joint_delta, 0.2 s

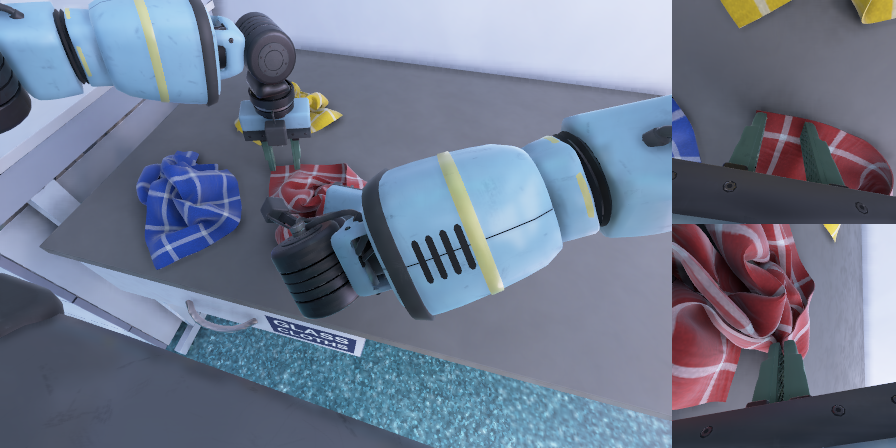R joints 137 -7 -117 108 44 -86 35, 511 80 795, 82 2 -58, 58 2 82, 3. L joints 132 37 -107 82 97 -78 66, 605 244 768, 0 1 -100, 38 -92 -1, 36. Torso joints 278. Base. Head 17 54. Camera 222 21 1169, 56 17 -81, 29 -96 0

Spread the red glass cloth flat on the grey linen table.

R501502499503497503499501 B500500500 E499500
